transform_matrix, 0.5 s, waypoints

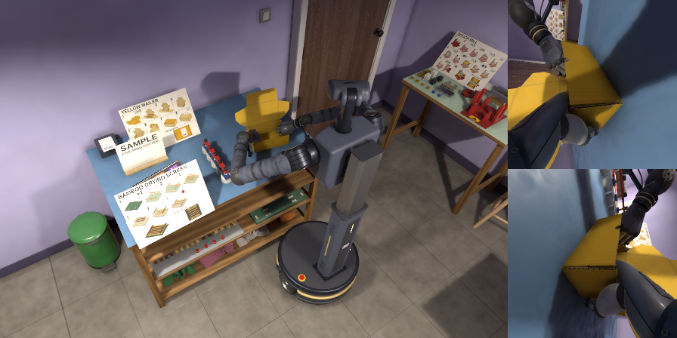R 576 -69 843, 58 -13 -80, 22 98 0, 7, tips 15 33 124, 20 53 124, 4 57 124, -12 54 121, -28 57 109. L 613 143 848, 63 -5 -78, 10 99 2, 4, tips 12 -38 124, 21 -56 125, 3 -58 124, -13 -58 122, -27 -58 109. Base. Camera -803 984 2397, 58 -35 -74, -52 -85 0
right matrix: -0.783 0.220 0.583 0.576 0.176 0.976 -0.131 -0.069 -0.597 0.000 -0.802 0.843; gripper: 0.007; thumb: 0.015 0.033 0.124; index: 0.020 0.053 0.124; middle: 0.004 0.057 0.124; ring: -0.012 0.054 0.121; little: -0.028 0.057 0.109
left matrix: -0.771 0.105 0.629 0.613 0.093 0.994 -0.052 0.143 -0.630 0.019 -0.776 0.848; gripper: 0.004; thumb: 0.012 -0.038 0.124; index: 0.021 -0.056 0.125; middle: 0.003 -0.058 0.124; ring: -0.013 -0.058 0.122; little: -0.027 -0.058 0.109
base: 0.000 0.000 0.000

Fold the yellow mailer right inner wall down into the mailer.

right matrix: -0.752 0.207 0.626 0.578 0.161 0.978 -0.129 -0.071 -0.639 0.004 -0.769 0.842; gripper: 0.000; thumb: 0.016 0.047 0.120; index: 0.020 0.052 0.123; ring: -0.012 0.054 0.120
left matrix: -0.761 0.116 0.638 0.616 0.086 0.993 -0.078 0.142 -0.643 -0.005 -0.766 0.873; gripper: 0.015; thumb: 0.012 -0.031 0.124; index: 0.021 -0.062 0.125; middle: 0.003 -0.064 0.125; ring: -0.013 -0.065 0.122; little: -0.028 -0.064 0.109
